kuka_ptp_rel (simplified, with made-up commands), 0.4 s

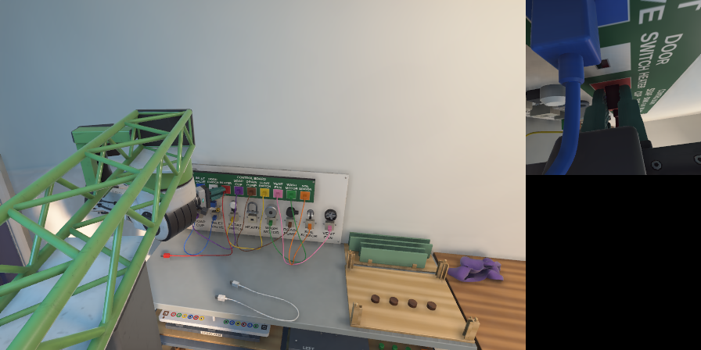R joints -55 81 112 87 -37 30 -131, 917 -79 255, 55 -83 0, 0 0 100, 15. Torso joints 539. Base. Camera -387 -212 930, 91 -4 -42, -4 -100 0

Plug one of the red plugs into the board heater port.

GRIP(29.8)
